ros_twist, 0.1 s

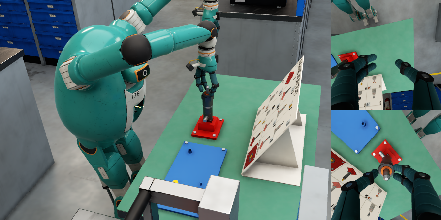R 452 -44 1085, 1 -2 -100, -76 64 -2, 32, tips 0 -25 146, 12 23 147, -12 24 147. L 393 232 1155, 0 -1 -100, 25 97 -1, 42, tips 0 30 146, 12 -29 147, -12 -30 147. Base. Camera 787 -1260 1849, -32 76 -56, 94 34 -7

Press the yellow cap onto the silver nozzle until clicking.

right_twist: {linear: {x: 0.000, y: 0.000, z: 0.000}, angular: {x: 0.00, y: 0.00, z: 0.00}}
right_gripper: {position: 0.033}
right_thumb: {thumb_x: 0.000, thumb_y: 0.000, thumb_z: 0.000}
right_index: {index_x: 0.000, index_y: 0.000, index_z: 0.000}
right_middle: {middle_x: 0.000, middle_y: 0.000, middle_z: 0.000}
left_twist: {linear: {x: 0.000, y: 0.000, z: 0.000}, angular: {x: 0.00, y: 0.00, z: 0.00}}
left_gripper: {position: 0.042}
left_thumb: {thumb_x: 0.000, thumb_y: 0.000, thumb_z: 0.000}
left_index: {index_x: 0.000, index_y: 0.000, index_z: 0.000}
left_middle: {middle_x: 0.000, middle_y: 0.000, middle_z: 0.000}
cmd_vel: {linear: {x: 0.000, y: 0.000}, angular: {z: 0.00}}
